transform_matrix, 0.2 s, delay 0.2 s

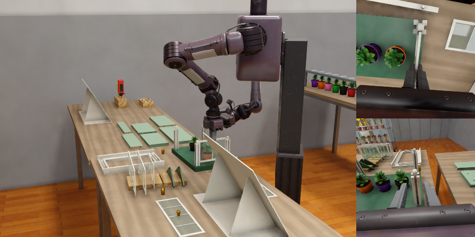R 294 -277 128, 78 56 -26, 59 -81 0, 34. L 240 5 126, 0 0 -100, -58 81 0, 3. Base. Camera -29 1832 732, 22 -94 -26, -97 -23 -1
right matrix: 0.212 0.586 0.782 0.294 0.156 -0.810 0.565 -0.277 0.965 0.002 -0.263 0.128; gripper: 0.034
left matrix: -0.811 -0.585 0.003 0.240 -0.585 0.811 0.001 0.005 -0.003 -0.001 -1.000 0.126; gripper: 0.003
base: 0.000 0.000 0.000

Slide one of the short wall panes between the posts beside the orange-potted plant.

right matrix: 0.212 0.586 0.782 0.294 0.156 -0.810 0.565 -0.277 0.965 0.003 -0.263 0.128
left matrix: -0.811 -0.585 0.002 0.240 -0.585 0.811 0.002 0.005 -0.003 0.001 -1.000 0.112; gripper: 0.000
